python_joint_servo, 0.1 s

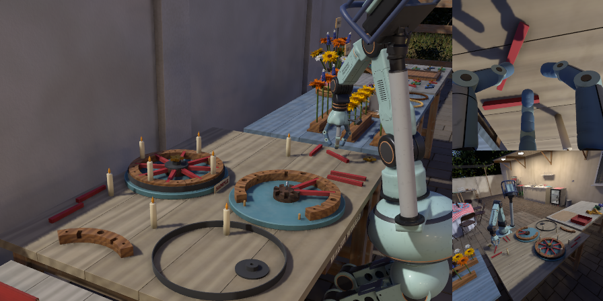R joints 44 4 122 12 47 -101, 259 -252 74, 0 1 -100, 65 76 1, 39, tips 0 -28 146, 24 14 146, -24 14 146. Torso joints 158. Base. Camera -268 1702 753, 45 -83 -34, -88 -48 1
arm.servo_j([0.771, 0.074, 2.130, 0.203, 0.816, -1.769])
arm.gripper.move(0.039)
arm.move_thumb(0.000, -0.028, 0.146)
arm.move_index(0.024, 0.014, 0.146)
arm.move_middle(-0.024, 0.014, 0.146)
torso.move(0.158)
base.move(0.000, 0.000, 0.000)

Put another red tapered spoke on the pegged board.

arm.servo_j([0.814, 0.154, 2.098, 0.210, 0.758, -1.897])
arm.gripper.move(0.040)
arm.move_thumb(0.000, -0.029, 0.147)
